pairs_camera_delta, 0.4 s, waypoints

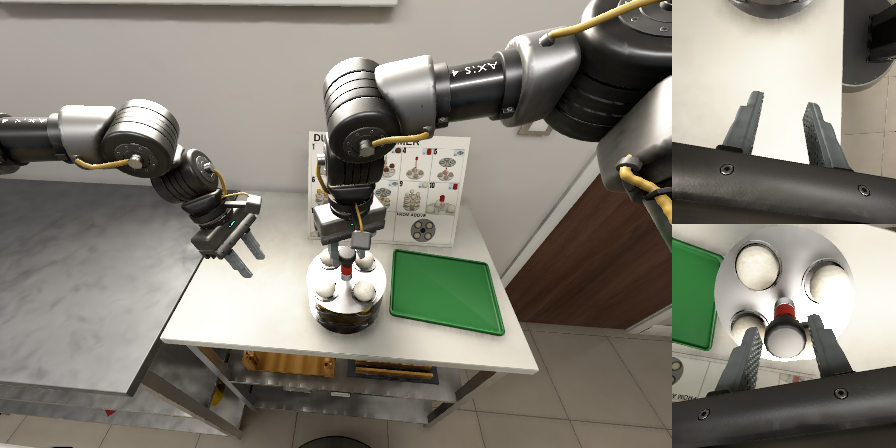R 22 59 504, 0 71 70, -94 25 -25, 44. L -173 81 545, 33 75 58, -33 66 -67, 38. Base. Camera 583, 0 -71 -70

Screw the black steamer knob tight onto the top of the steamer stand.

R: position x=-1 y=+0 z=+1 rotation rx=+0.0 ry=-29.3 rz=-28.7 | L: position x=+0 y=+0 z=+0 rotation rx=+0.0 ry=-0.1 rz=+0.2 | base forward=+0 left=+0 turn_left=+0.0
